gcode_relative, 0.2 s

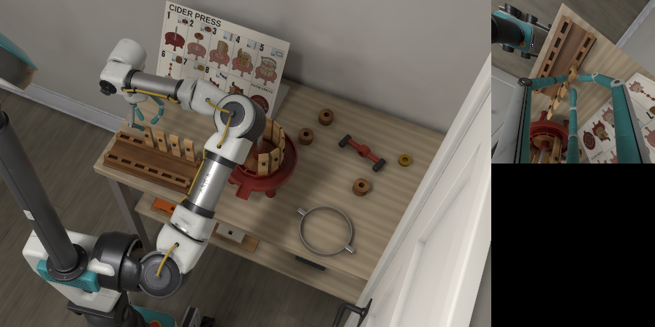R 527 27 161, 0 0 -100, 99 -14 0, 27, tips 0 -20 199, 17 10 199, -18 11 199. Base. Camera -350 -495 1595, 49 12 -87, 23 -97 -1

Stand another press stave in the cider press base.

G91 G1 X1.1 Y0.4 Z-14.1 A0.1 B0.1 C-0.5 S27.5
